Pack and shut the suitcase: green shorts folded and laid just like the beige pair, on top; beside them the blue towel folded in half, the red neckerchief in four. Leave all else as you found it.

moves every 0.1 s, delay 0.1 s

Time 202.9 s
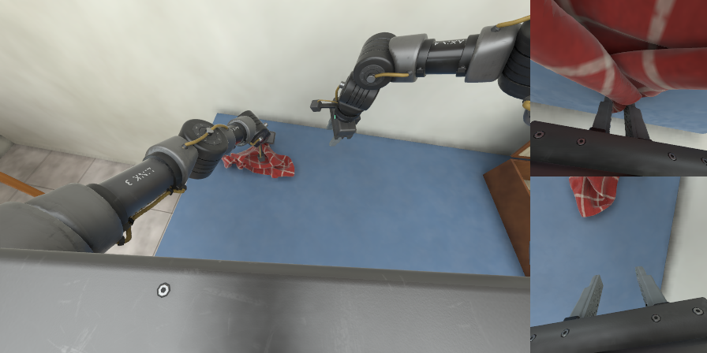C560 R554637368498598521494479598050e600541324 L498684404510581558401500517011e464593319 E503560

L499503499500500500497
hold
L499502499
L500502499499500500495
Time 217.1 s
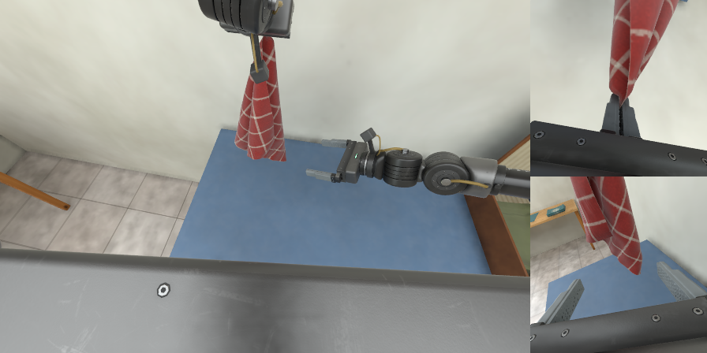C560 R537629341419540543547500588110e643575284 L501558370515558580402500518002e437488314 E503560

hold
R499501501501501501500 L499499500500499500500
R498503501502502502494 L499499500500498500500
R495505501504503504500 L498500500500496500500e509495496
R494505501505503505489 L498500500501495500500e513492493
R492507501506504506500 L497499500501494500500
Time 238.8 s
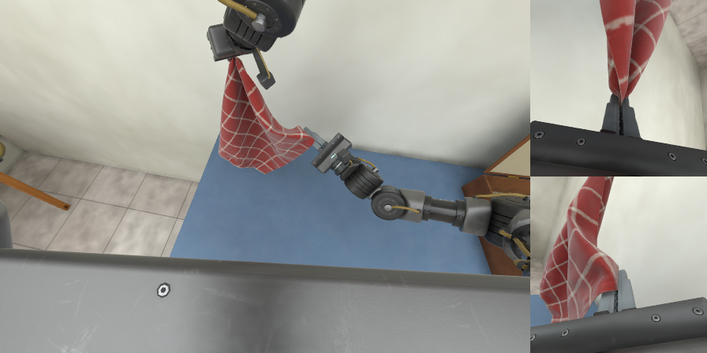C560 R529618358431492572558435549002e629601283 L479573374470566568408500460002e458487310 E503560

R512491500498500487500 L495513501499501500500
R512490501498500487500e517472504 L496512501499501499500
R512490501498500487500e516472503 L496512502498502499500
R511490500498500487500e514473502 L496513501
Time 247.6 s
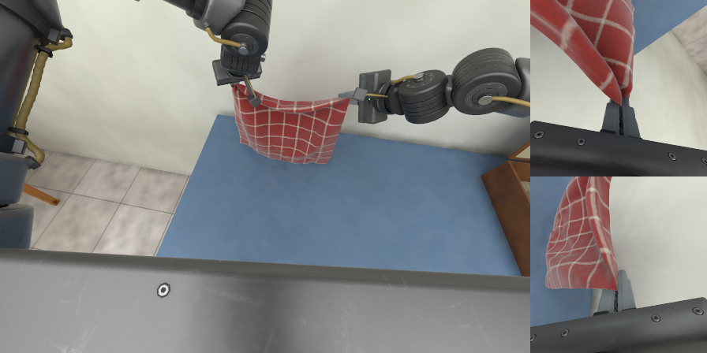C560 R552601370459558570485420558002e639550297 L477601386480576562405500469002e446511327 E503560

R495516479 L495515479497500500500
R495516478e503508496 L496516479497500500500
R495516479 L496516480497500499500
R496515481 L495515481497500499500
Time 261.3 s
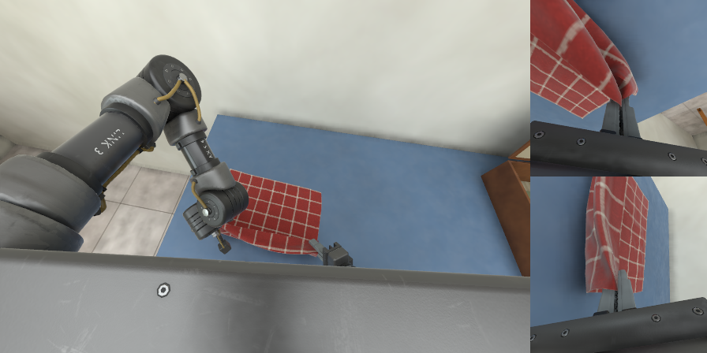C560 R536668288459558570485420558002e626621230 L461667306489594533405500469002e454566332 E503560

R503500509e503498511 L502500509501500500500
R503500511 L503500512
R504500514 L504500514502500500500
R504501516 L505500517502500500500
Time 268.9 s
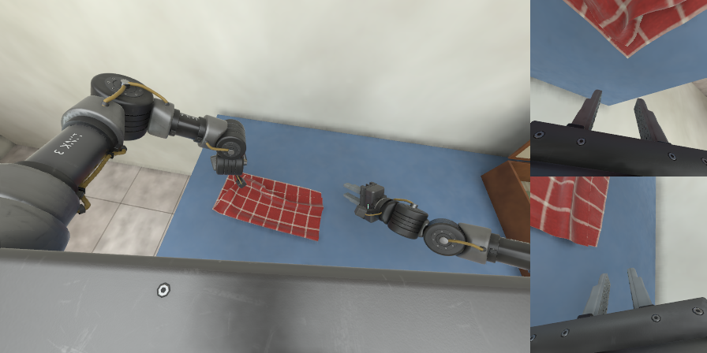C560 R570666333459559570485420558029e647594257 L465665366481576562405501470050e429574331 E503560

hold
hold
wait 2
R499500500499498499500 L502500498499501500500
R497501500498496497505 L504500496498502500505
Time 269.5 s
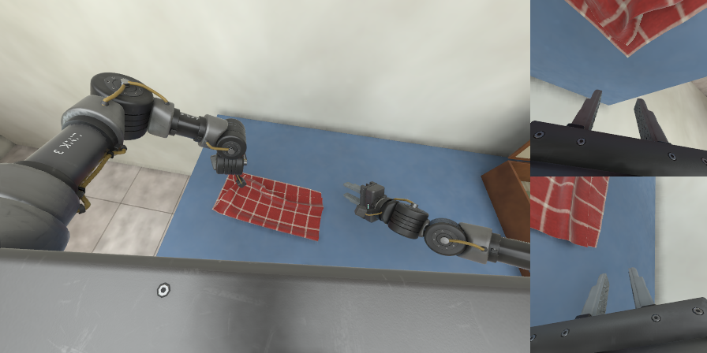C560 R569666333459559569484421559031e647593257 L465666366481577561405500470050e429574331 E503560

R495501500497494495500 L506500494498503500500
R492501499496493493511 L508500492497504500509
R490500499495491491500 L510500490496506500500
R488501499494490490506e497492522 L511501489496507500503e502495502
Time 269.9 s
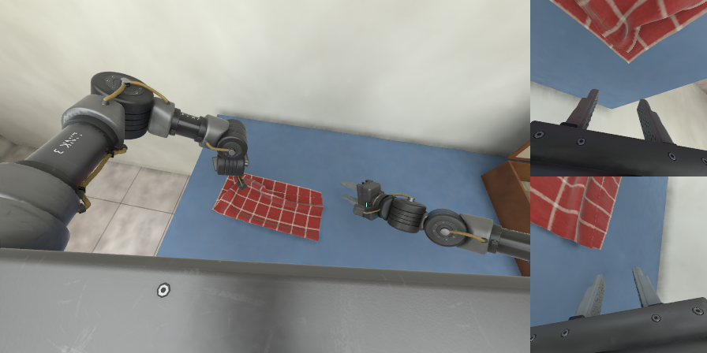C560 R567666333458565563474425560042e647592260 L468666363484579560403499474059e429574331 E503560

R488501498493489490500 L511501488496507500500
R488502497493489490506 L510501488496506500504
R488502496493489490500 L510501488495506500500
R488501496493489490505 L510502487495507500504
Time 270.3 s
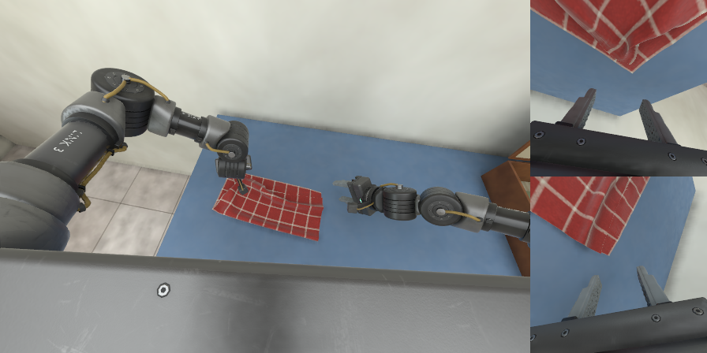C560 R562667332460577549452437561054e644589271 L473666358490583555401498485066e430572331 E503560

R488501495493489489500 L510501487495507499500
R487501495493489490506 L509502487496507499504
R487501494493489490500 L509502487496506500500
R487501494493489490506 L508502486495507500504
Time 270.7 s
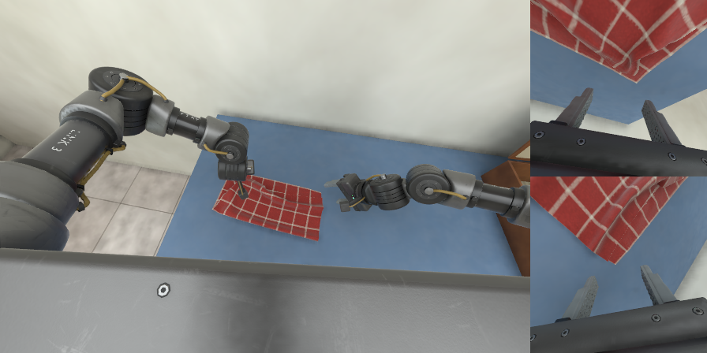C560 R557667330464586537437448558065e640588280 L476667353495585552400498494074e430572332 E503560

R487502493493489489500 L509502486495507500500
R487502493493489489506 L508502487496506500504
R487501493493489489500 L508503486496506500500
R487501493493489490505 L507502486495507500504
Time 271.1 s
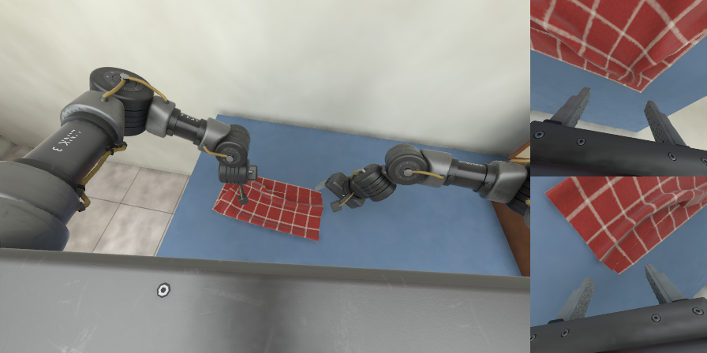C560 R552668327474594522420466549077e628586296 L481668347500589546400498504082e430572332 E503560

R486500493494489490500 L507502486495507500500
R487501492494489490506 L507502486495507500504
R486500491493489489500 L508503486496507499500
R486500492493489489506e461488532 L507504486496506499504
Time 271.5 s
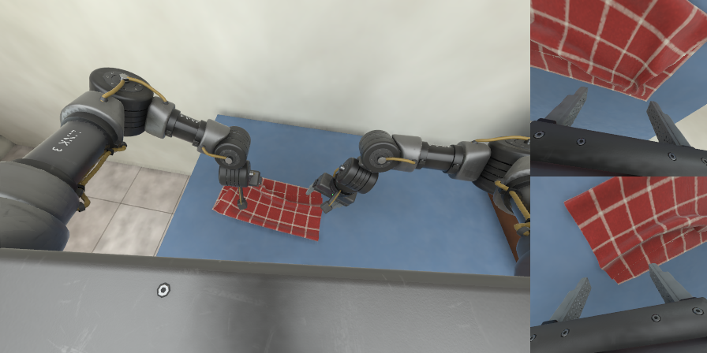C560 R546668324486598511409483538088e615585308 L484669341505592540401499514090e430573331 E503560

R485500492493489490500e458482532 L506504486495506500500
R486501492494489490500e458481529 L506504486495506500500
R485502492495492492500e461485523 L506504485497505500500
R483505491497495495504e466490517 L506507484498503500504
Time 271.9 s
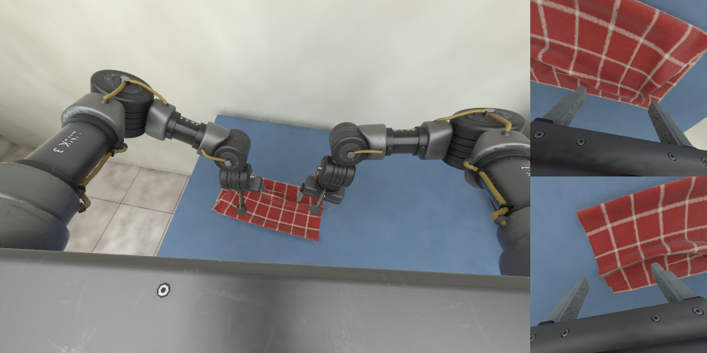C560 R541668321497600502403497526094e602579317 L486670336508594534402500522094e430573331 E503560

R480512489e471502509 L505511483
R478520487 L505516483e510513496
R480525488 L504519485e509515495
R485527490 L503521489e506516495
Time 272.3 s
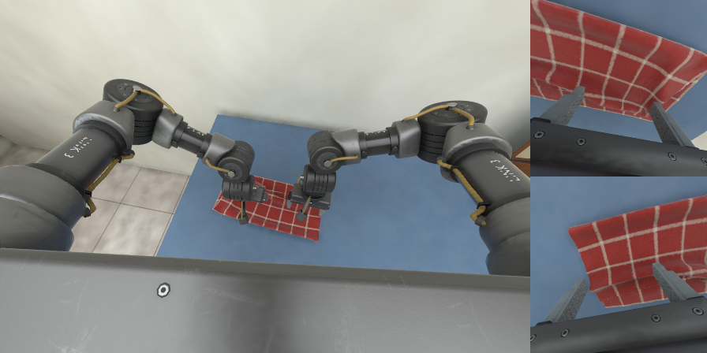C560 R532676316500600500403500523098e587582321 L488677329508594533403500523098e434579330 E503560

R492526495 L501520494
R497522499500500500503 L500518499500500500503
R500517503 L500514502
R501512503 L500511503
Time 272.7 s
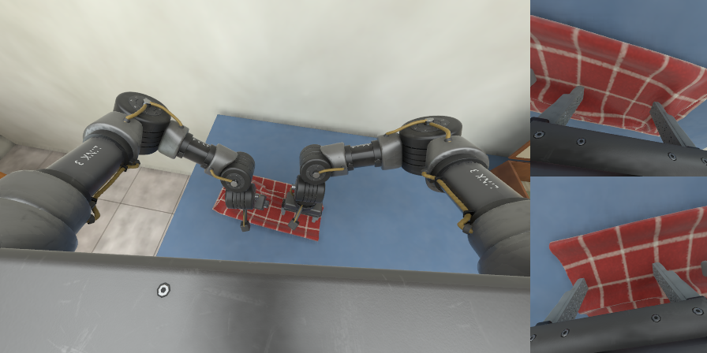C560 R530685315500600500403500524101e584588319 L489684328508594533403500523101e434584328 E503560

R500507502 L500506502
R500502500
hold
hold
hold
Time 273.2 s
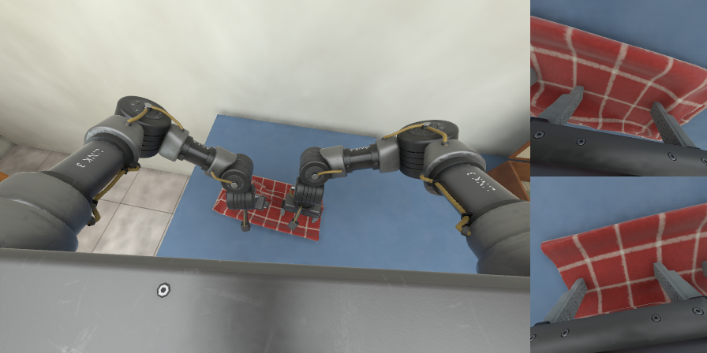C560 R530687315500600500403500524101e584589319 L489686328508594533403500523101e434585327 E503560

hold
R500500502 L500500502
R501500504 L499500504
R501500507 L499500506
R502500509 L499500508
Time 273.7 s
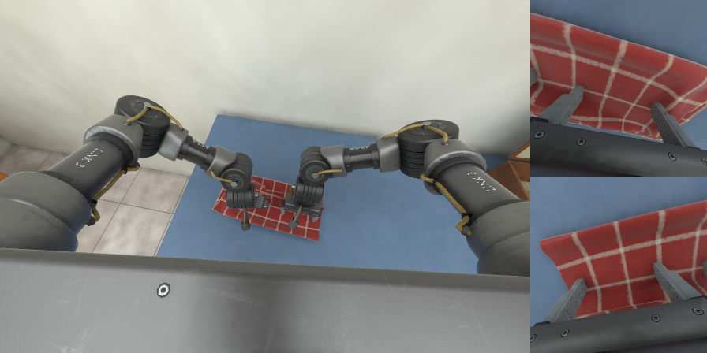C560 R530687317500600500403500524101e584589319 L488686330508594533403500523101e434585328 E503560

R503499510 L498500511
R503499512 L498500513501501500500
R503500513 L498500513
R503500512 L498500512500500500503
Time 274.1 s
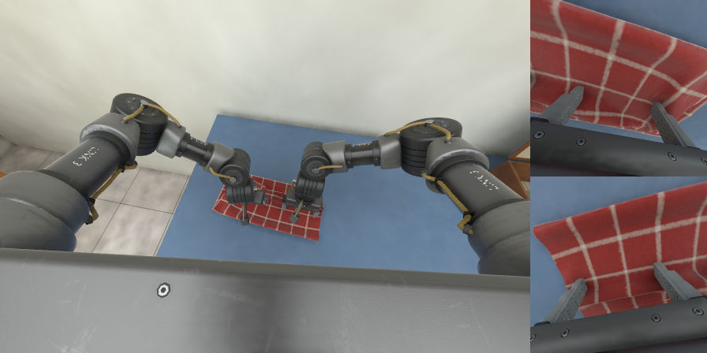C560 R531687321500600500403500524101e585588319 L488686334508594533403500524101e433584328 E503560

R503500512500500500497 L497500512
R503500512 L498500512500500500500
R503500512 L498500513
R503500511 L498500513
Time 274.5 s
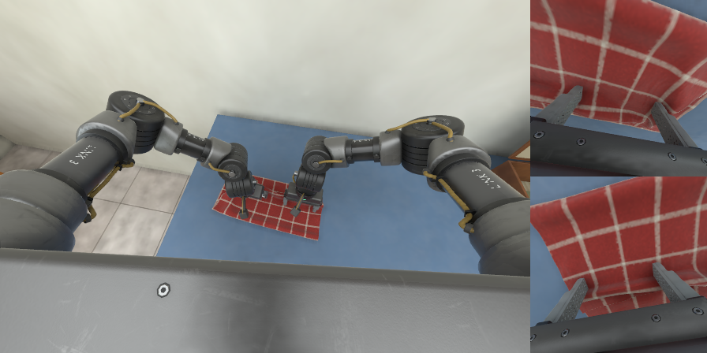C560 R533687326500600500403500523098e585587319 L487686339508594533403500524104e431583328 E503560

R503500512 L497500513
R502500512 L497500513
R502499512 L498500512
R502499511500500500503 L497499513501500500503
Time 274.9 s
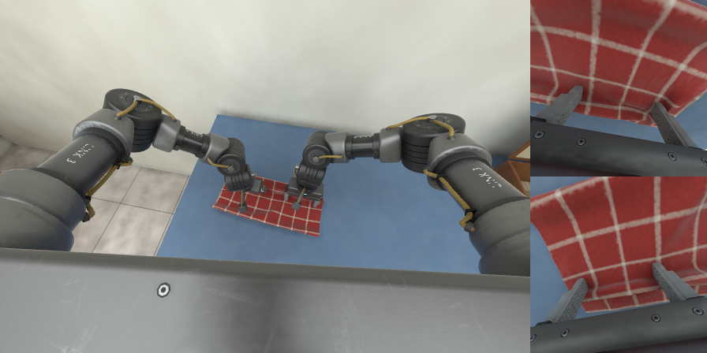C560 R534687331500600500403500523098e585586320 L486686344508594533403500524104e430582329 E503560

R503500511 L497499513
R503500512 L497500513
R503500512 L497500513
R503500512500500500497 L496500514
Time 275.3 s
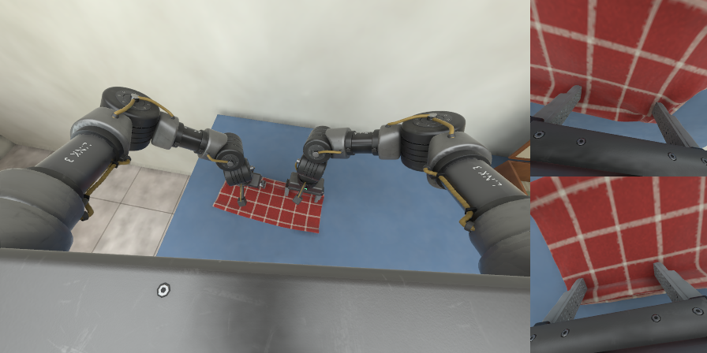C560 R535687336500600500403500524101e584585321 L484686350508594534403500524107e429580329 E503560

R503500511 L496500514e500494502
R502500511500500500490 L497500514
R502500511 L497499513
R503500512500500500510 L497499514
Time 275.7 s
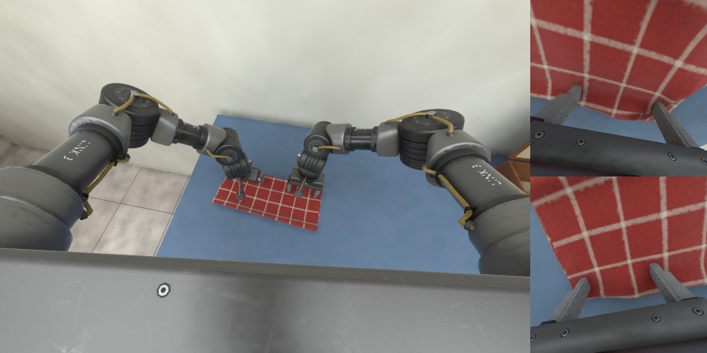C560 R536687340500600500403500523090e583585321 L483686355508594534403500524107e430579329 E503560

R503500511 L497499514
R502500510 L497500513
R502500510 L497500512
R502500510 L497500511500500500503
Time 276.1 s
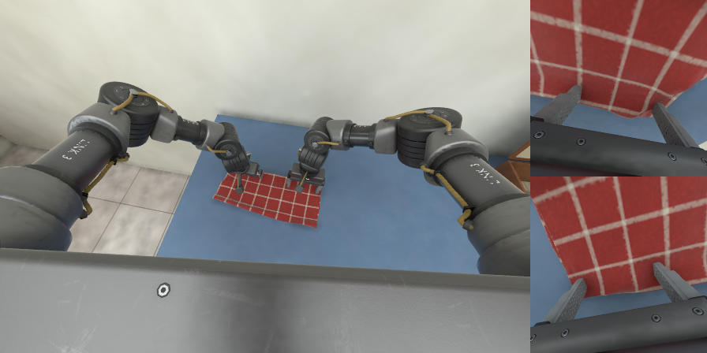C560 R537687345500600500403500523100e582584322 L481686361508594534403500524107e430578330 E503560

R503500510 L498500510
R503499509500500500497 L499500510
R502498508 L500499509
R502497508500500500496 L500497508500500500496
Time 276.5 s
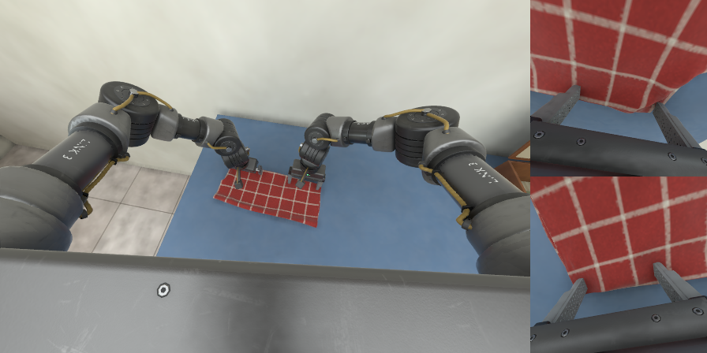C560 R538687349500600500403500524097e580583322 L481686366508594534403500524110e430578330 E503560

R503495507 L500495507
R503492506500500500497 L500492507500500500493
R504489505 L500490507
R503487505 L500488506
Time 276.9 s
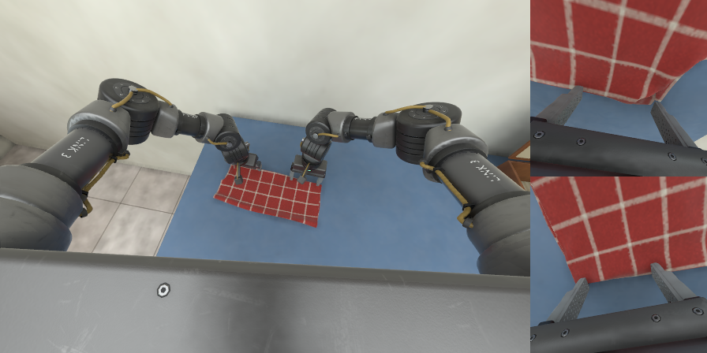C560 R539684352500600500403500523093e581581323 L481683369508594534403500524103e430576330 E503560

R504487505 L499488505
R503488504500500500497 L500489504500500500497
R502491502 L500492503
R501494502 L500495502
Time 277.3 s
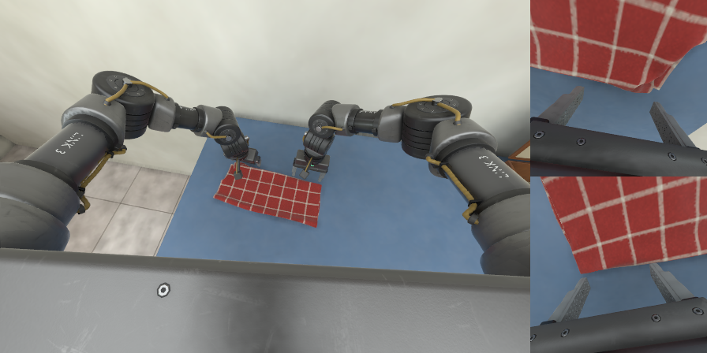C560 R540679353500600500403500523090e582579323 L481679370508594534403500524100e430574331 E503560

R501496501 L500497501
hold
hold
hold
R497501500500500500490 L497501502497500501488
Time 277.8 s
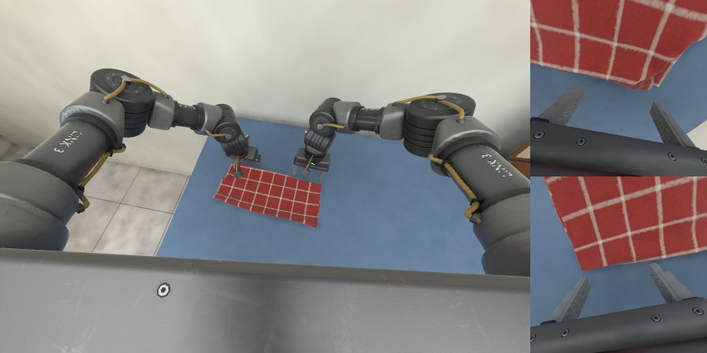C560 R540678354500600500403500523090e583577324 L481678371508594534403500524100e430573331 E503560

R494502500500500500469 L494502504493500502463
R490504500 L491504506488500503500
R489506500501501500473 L489506506485500504460
R489509500 L490508504486500503467
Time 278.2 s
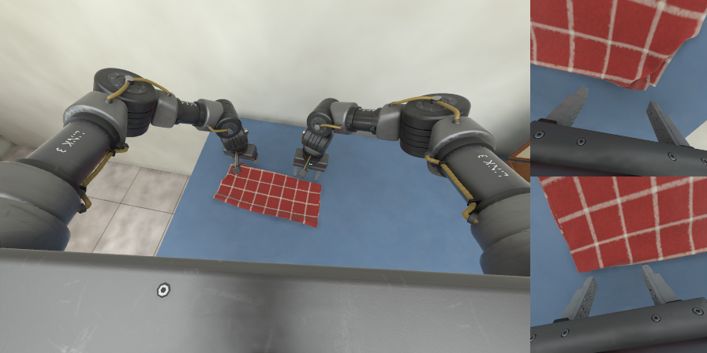C560 R538679354500600500403500523061e581578324 L479679372506597525403500524082e432573332 E503560

R491510500500500500500 L492509502490499502479
R494510500 L495509501
R496508500 L497508501
L498505500
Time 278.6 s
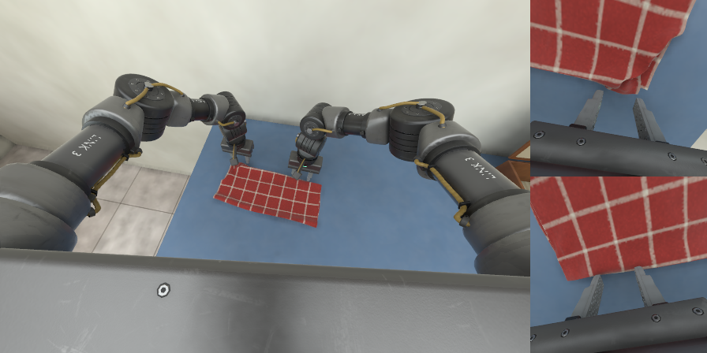C560 R534683354500600500403500524048e575581323 L475683373503599510403500523046e439576331 E503560

R500502500500500500497 L499502500
R500500499500500500497
R500500499
hold
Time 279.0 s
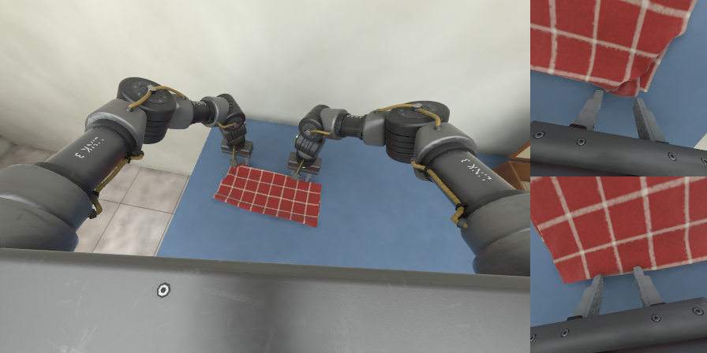C560 R534684354500600500403500524045e575582323 L475684373503599510403500523046e439577330 E503560

hold
R500500500 L500500500
R500501500 L500501500
R500502500 L500502500
R500503500 L500502500
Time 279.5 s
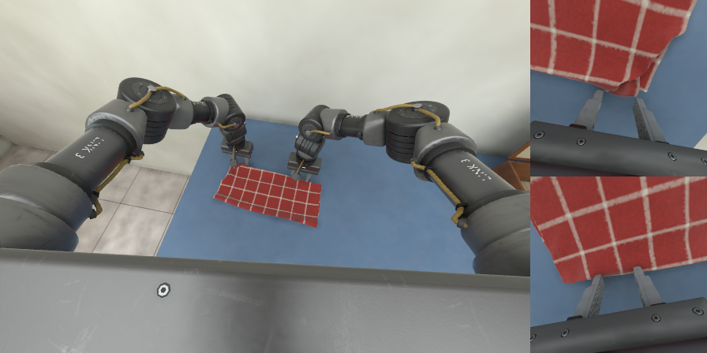C560 R534684354500600500403500524045e575582323 L475684374503599511403500523046e440577330 E503560

L500502500
R500502499 L500502500
R500502499 L501503500
R500503500 L501503500
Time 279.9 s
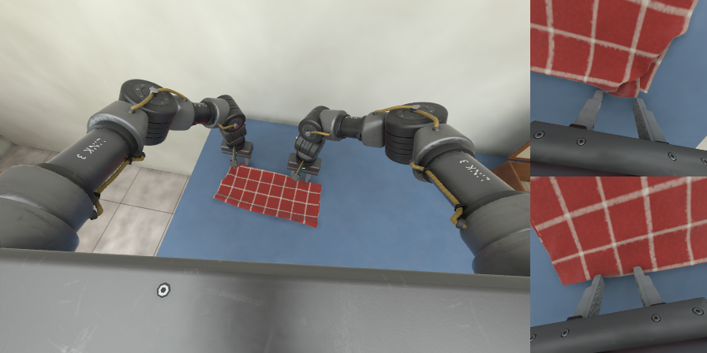C560 R534685354500600500403500524045e575582323 L475685374503599511403500523046e440578330 E503560

R500503500
R500502500 L500502500
R500502500 L500502500
R500502500 L500502500
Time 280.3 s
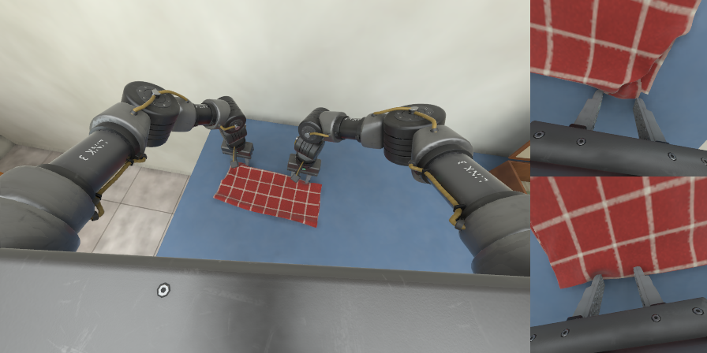C560 R534686354500600500403500524045e574583323 L475686374503599510403500523046e441579330 E503560

R499502500500500500496 L500502500500501500495
R499502500 L501502500
R499502500500500500490 L501502500500500500489
R499502500 L501501500
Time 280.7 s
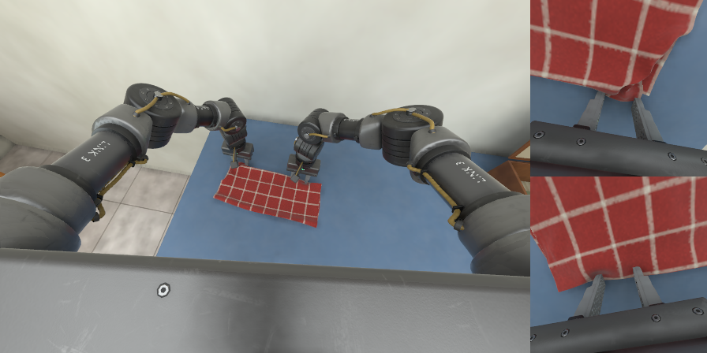C560 R534687354500600500403500524035e574584322 L475687374503599510403500524035e442579329 E503560

R498502500500500500496 L501501500500500500495
R499502500 L502501500
R499503500500500500495 L502502500500500500496
R499503500
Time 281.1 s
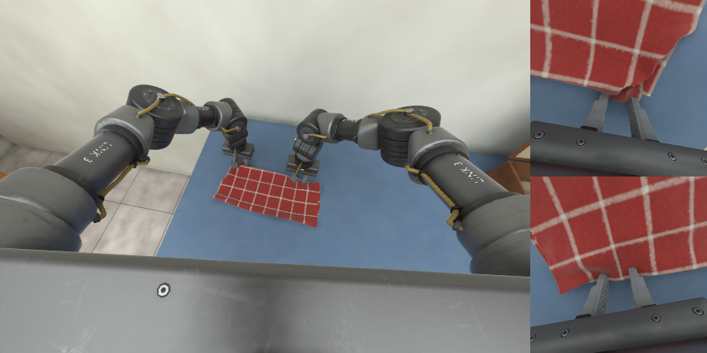C560 R533688354500600500403500524027e573584323 L476688374503599510403500524026e442580329 E503560

R499502500500500500495 L501503500500500500494
L501503500
R499503500500500500494 L502503500500500500495
L502502500
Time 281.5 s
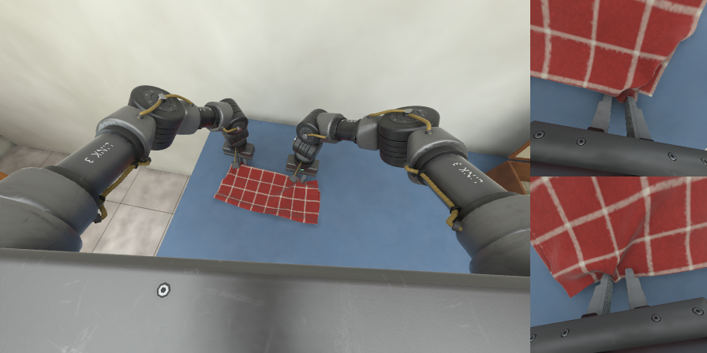C560 R533688354499600500403499524015e572584323 L476688374503599511403500524015e443580329 E503560

R499503500500500499495 L502502499499500500495
R499502500 L502503499
R499502500500500500497 L502503500500500500497
hold
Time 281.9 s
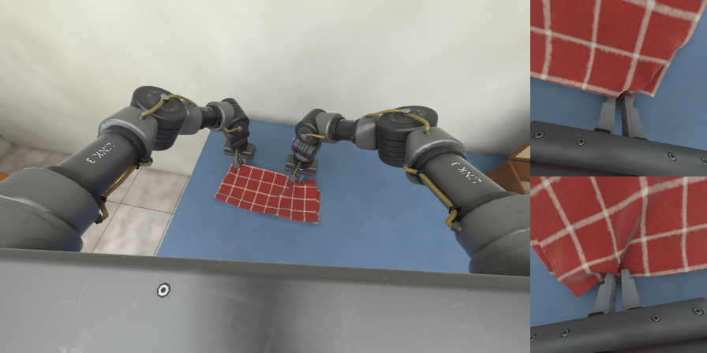C560 R532688354500600500403500524006e572584323 L477688374503599510403500524007e444580329 E503560

R499503500500500500495 L501502500
R498503500 L502502499500500500495
L501503500
R499502500 L501503500
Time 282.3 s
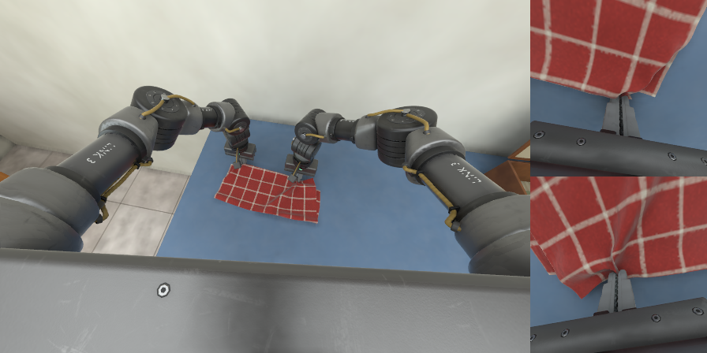C560 R532688354500600500403500524002e571584323 L477688374502599510403500524002e444580329 E503560

hold
hold
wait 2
R500500500 L500500500
R500497500 L500496499
